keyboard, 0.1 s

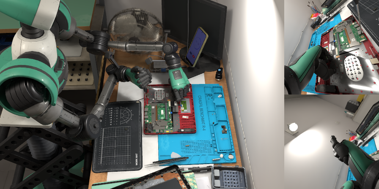R -5 1021 1246, 93 -35 4, 0 -11 -99, 0, tips 54 100 77, 23 46 56, 6 44 53, -12 42 46, -29 41 43. L 75 1237 1296, 1 100 -1, -29 2 96, 1, tips 18 -35 107, 18 -59 107, 6 -43 74, -10 -40 66, -22 -39 60. Base. Camera 1246, -4 68 73, 100 6 0

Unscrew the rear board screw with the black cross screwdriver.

R> f1 w1 q1 L> x1
